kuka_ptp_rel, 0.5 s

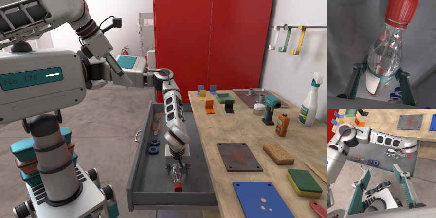R joints 111 -4 -74 78 -98 90 -8, 434 223 492, 0 54 -84, 93 -30 -20, 68. L joints 82 39 -108 78 -129 106 -37, 535 396 30, -25 29 -92, -71 -70 -2, 66. Torso joints 300. Camera 1025 -132 650, -68 62 -39, 68 73 -3

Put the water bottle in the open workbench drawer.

R: PTP_REL {A1 -0.04, A2 -0.16, A3 -0.08, A4 -0.44, A5 0.06, A6 0.05, A7 -0.32}
L: PTP_REL {A1 -0.27, A2 -0.57, A3 -0.20, A4 -1.10, A5 0.20, A6 -0.12, A7 -0.42}
L: GRIP(57.8)
